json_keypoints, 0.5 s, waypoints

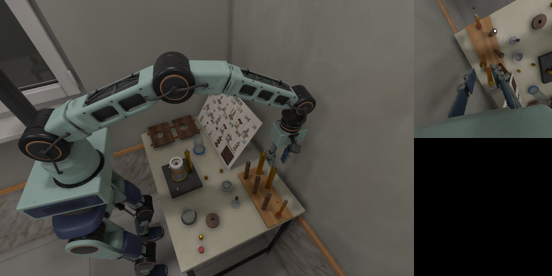R 700 -57 225, 0 0 -100, -100 -1 0, 43. Base. Camera 357 -450 874, 12 66 -74, 97 -23 -4
{"arm": {"points": [700.2, -57.2, 345.1, 731.7, -56.9, 225.1, 668.7, -57.5, 225.1]}, "base": [0.0, 0.0, 0.000]}

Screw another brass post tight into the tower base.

{"arm": {"points": [700.8, -57.1, 277.3, 732.4, -56.9, 157.3, 669.4, -57.4, 157.2]}, "base": [0.1, 0.1, 0.000]}
